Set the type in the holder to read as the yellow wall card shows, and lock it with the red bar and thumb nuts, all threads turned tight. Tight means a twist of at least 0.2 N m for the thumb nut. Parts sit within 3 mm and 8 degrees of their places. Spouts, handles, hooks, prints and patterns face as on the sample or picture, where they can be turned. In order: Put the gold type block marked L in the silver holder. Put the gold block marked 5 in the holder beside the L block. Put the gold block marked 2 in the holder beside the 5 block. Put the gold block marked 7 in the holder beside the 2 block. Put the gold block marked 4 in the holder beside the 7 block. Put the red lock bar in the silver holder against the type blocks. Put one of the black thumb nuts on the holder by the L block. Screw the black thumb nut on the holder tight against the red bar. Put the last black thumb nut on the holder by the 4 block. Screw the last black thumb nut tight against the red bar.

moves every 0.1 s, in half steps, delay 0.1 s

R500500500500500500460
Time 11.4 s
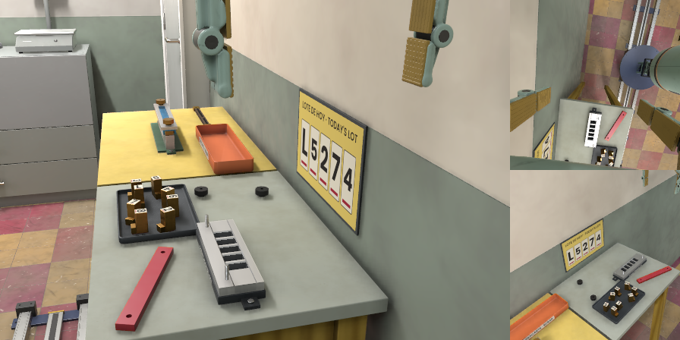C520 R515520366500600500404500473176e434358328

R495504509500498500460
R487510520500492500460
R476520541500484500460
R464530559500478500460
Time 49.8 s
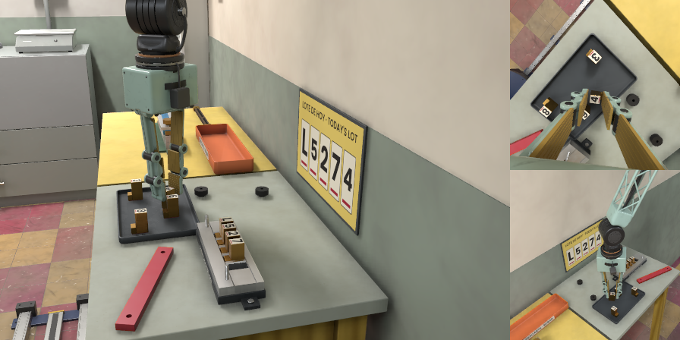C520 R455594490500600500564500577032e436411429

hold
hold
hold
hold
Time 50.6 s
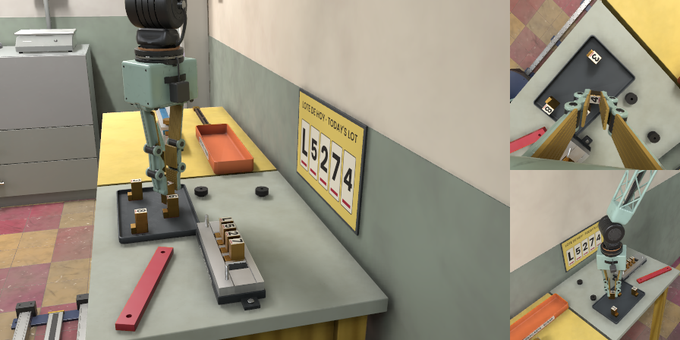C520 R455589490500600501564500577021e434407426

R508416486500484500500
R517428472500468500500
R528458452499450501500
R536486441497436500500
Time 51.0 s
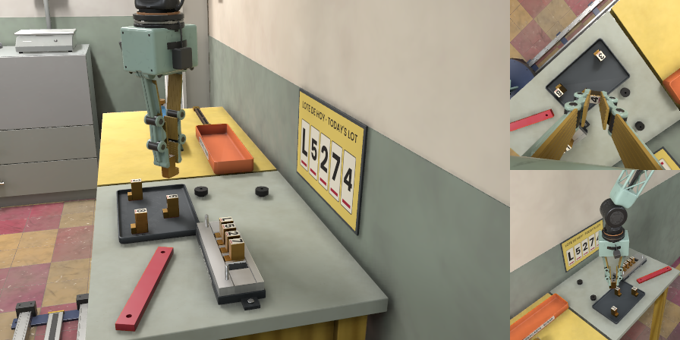C520 R458574485500600501546499589021e434396415

R540502433497428500500
R540502433499428499500
R540500433499428499500
R538500435499428499500
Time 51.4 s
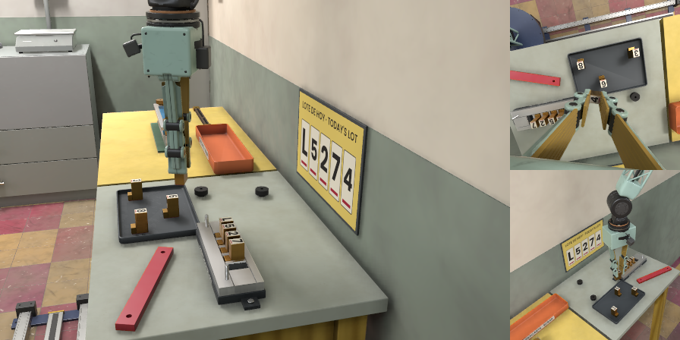C520 R466575471499600502496498600021e440393408

R538500432497428497500
R537500433497428497500
R538500435497428497500
R540500433497428497500
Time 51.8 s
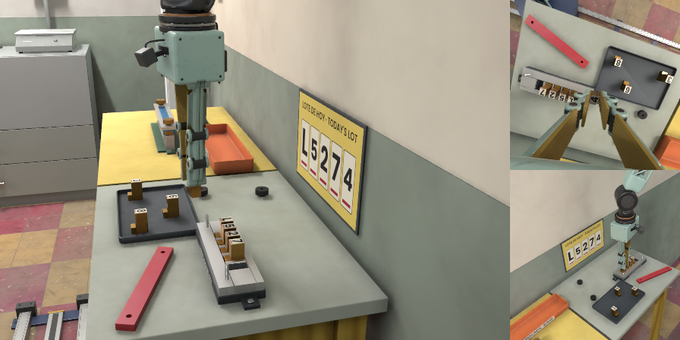C520 R474575457500600502446499584021e446389402

R540502433497428500500
R540502433499426499500
R538502435499426499500
R537500433497428497500
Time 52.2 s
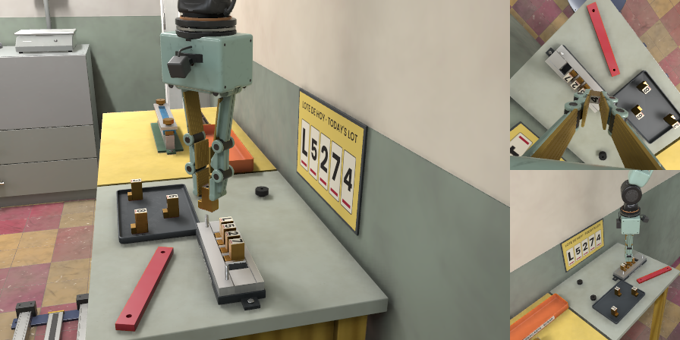C520 R482576443499600502411498546021e452387395

R540500433497428497500
R540500433497428497500
R538504435499430499500
R534512442499436499500
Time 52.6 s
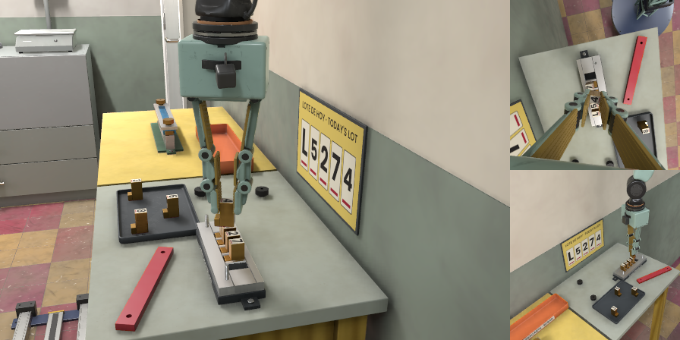C520 R490576430499600502400500496021e458385387

R524534459496456499500
R512556478496476499500
R503554494
R499538499
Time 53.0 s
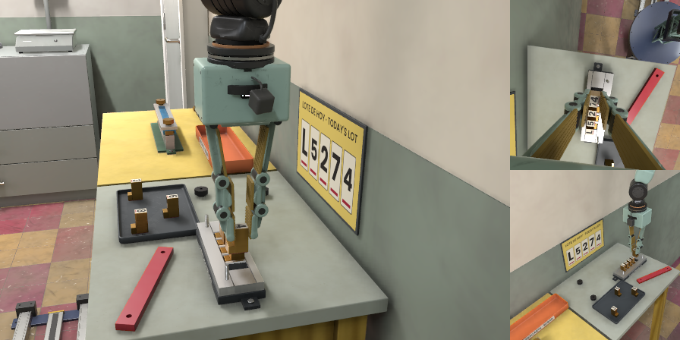C520 R494584424499600500403499475021e464389388

R499514501501500499500
R500506500
hold
hold
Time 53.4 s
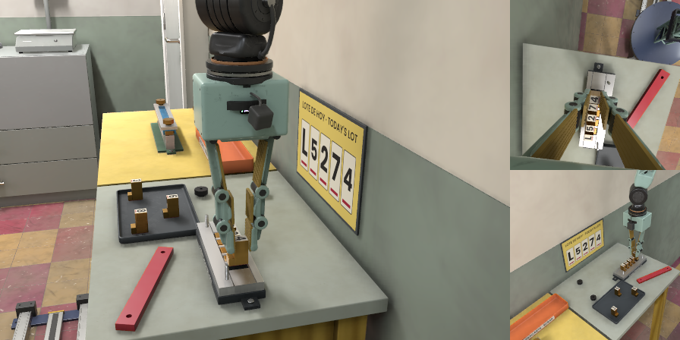C520 R493587424500600500403500474021e467392392

hold
R500504500
R501508501
R501510501
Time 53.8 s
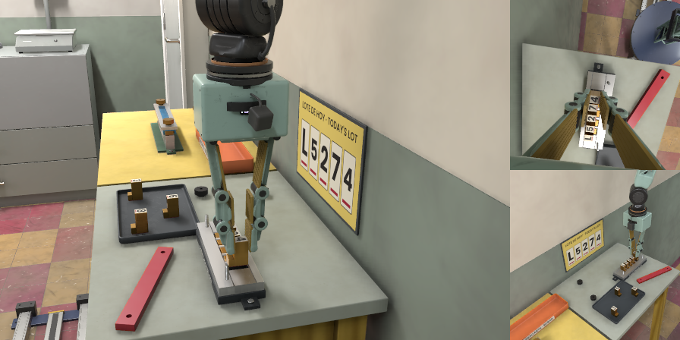C520 R494589424500600500403500475021e467393392

R500510500
R500510500
R500510500
R500510500
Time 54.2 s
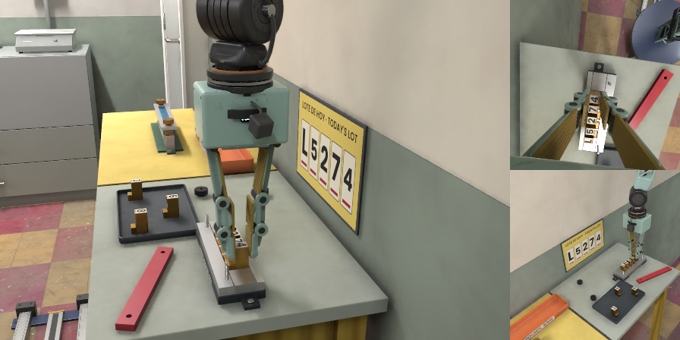C520 R494591424500600500403500475021e468395394

R501510501
hold
hold
R501500501
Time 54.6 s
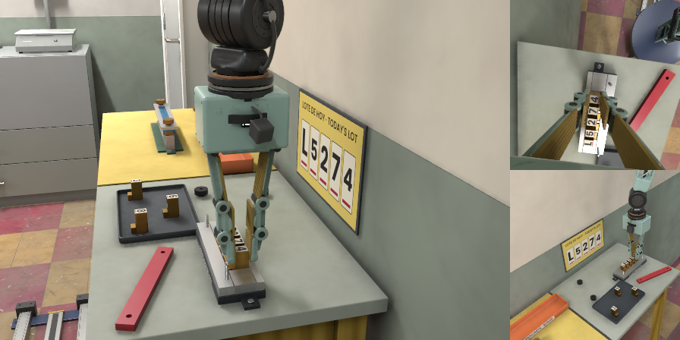C520 R494592424499600500403499475021e469396395

hold
hold
R501500501501500499511
hold
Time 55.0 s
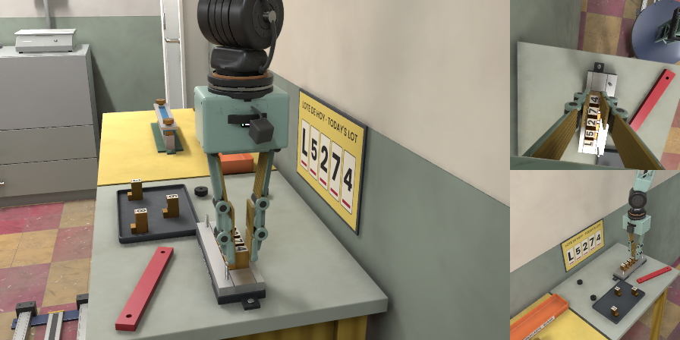C520 R494592424500600500403500475021e469396395

hold
hold
R500500500
hold
hold
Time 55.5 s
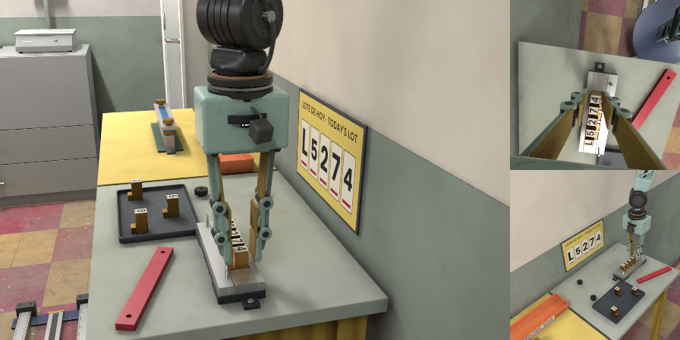C520 R494592424500600501403500475032e469396395

R500486500
R497470500500500500508
R486454506500504500500
R469452515499508501500
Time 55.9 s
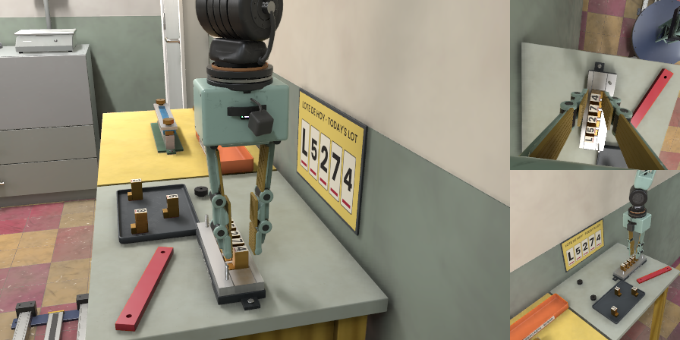C520 R493587425500600501403500476033e466392392

R442470528499516501500
R420492540499524501500
R406506546500528500500
R406506546500528500500
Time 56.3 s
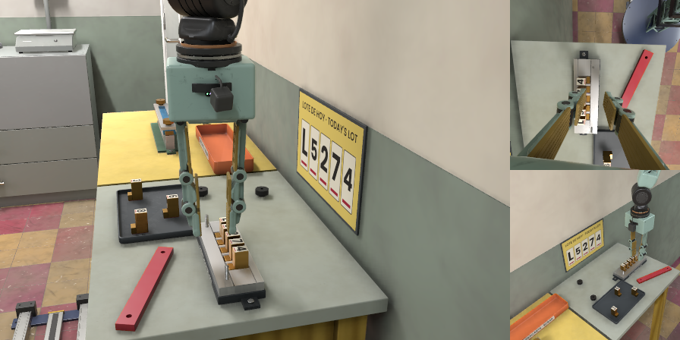C520 R478583432501600500400501491040e454389396

R407506545500528503500
R411514543500526503500
R437536529500518503500
R469554513
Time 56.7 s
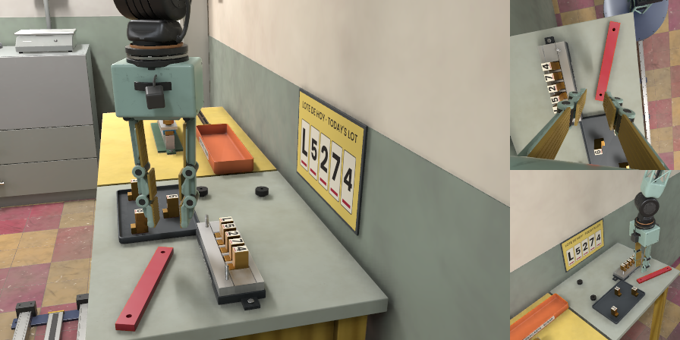C520 R462585440502600499400502507040e444389402

R494552503502502504500
R500536500
R500516500
hold
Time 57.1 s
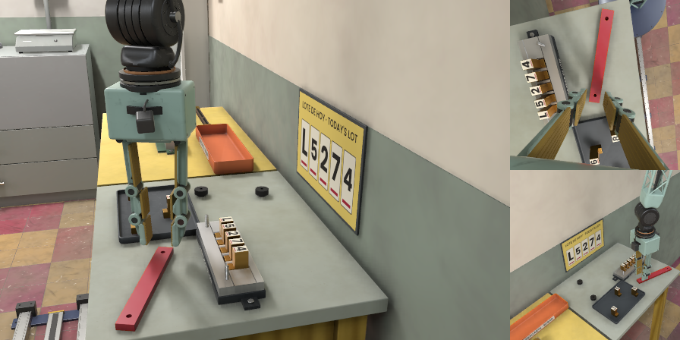C520 R460595440500600499400500509040e446397411

hold
hold
R499514499
R499528499
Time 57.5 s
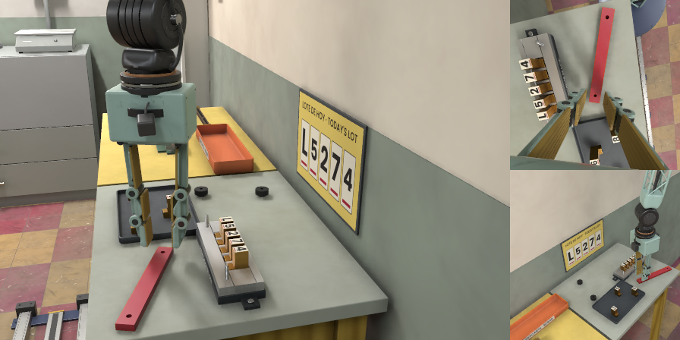C520 R460595441500600500400500509040e446397411

R499534499
R500526500
R500514500
hold
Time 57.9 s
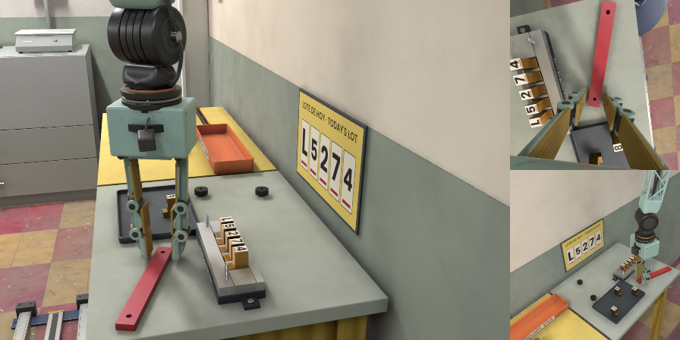C520 R460601440500600500400500509040e448402415

hold
R500500500500502500481
hold
hold
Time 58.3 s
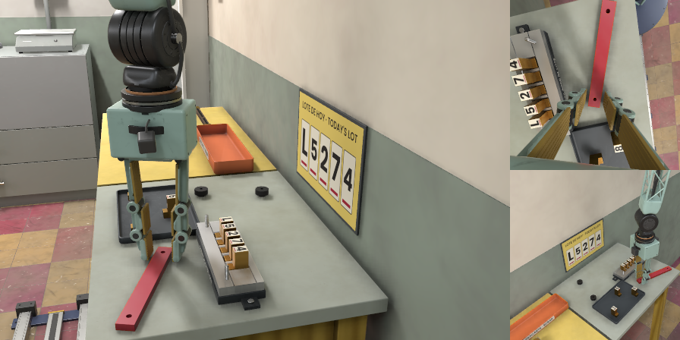C520 R460601440500600500400500510040e448402415

hold
hold
hold
hold
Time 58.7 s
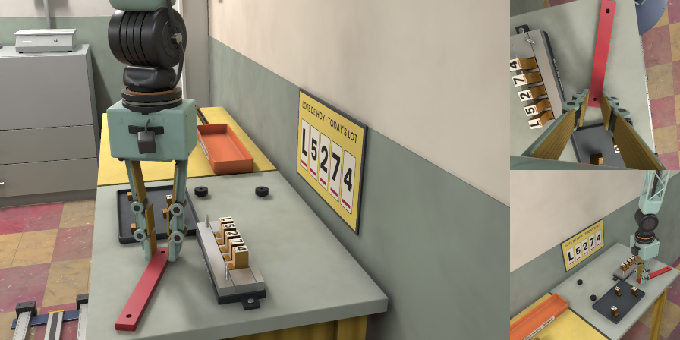C520 R460601440500600500400500510026e448402415

R500500500501500501492
hold
hold
R499500501501500499500
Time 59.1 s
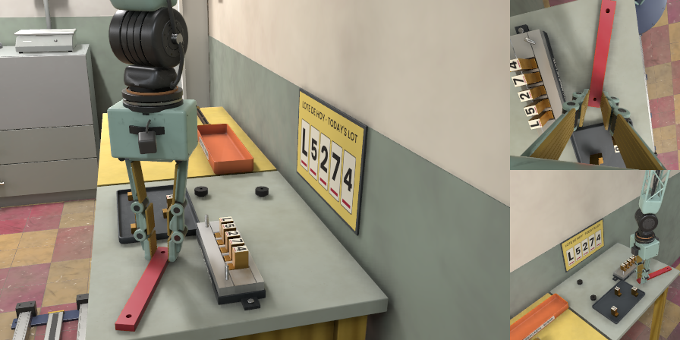C520 R460601440499600500401499510026e448402415

hold
hold
hold
hold
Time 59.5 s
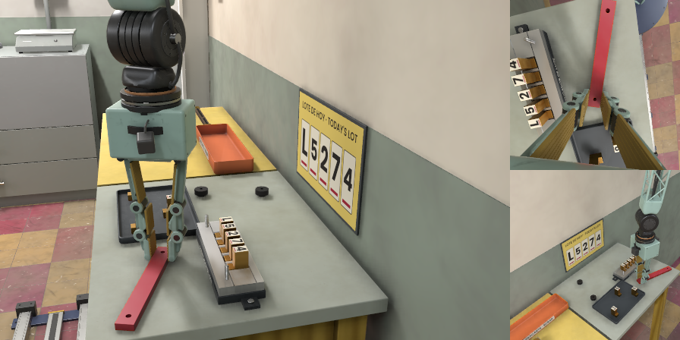C520 R460601440500600500400500510026e448402415

R500486500
R500470500
R501446499
R504430501497498500500
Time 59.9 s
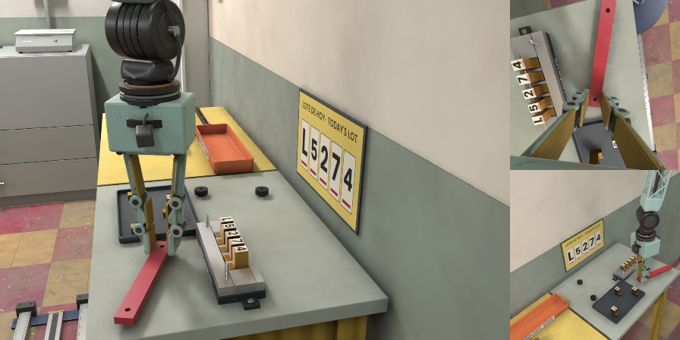C520 R460595440500600501400500510026e446397411

R516426512497490500500
R532436527497480500500
R554464547499470501500
R569486561499462501500
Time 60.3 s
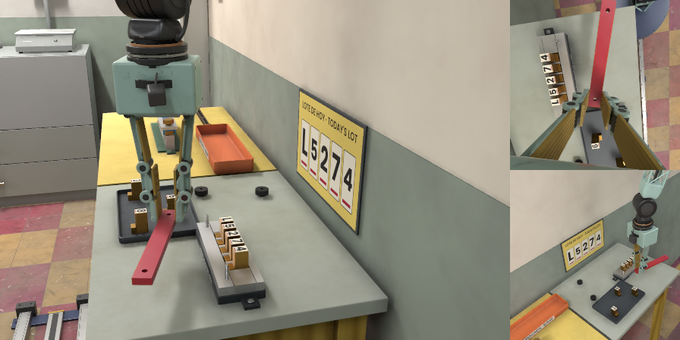C520 R464583444500600500400500500026e444390403

R569504558500462500500
R556510546501470499500
R532516527504482496500
R515522511
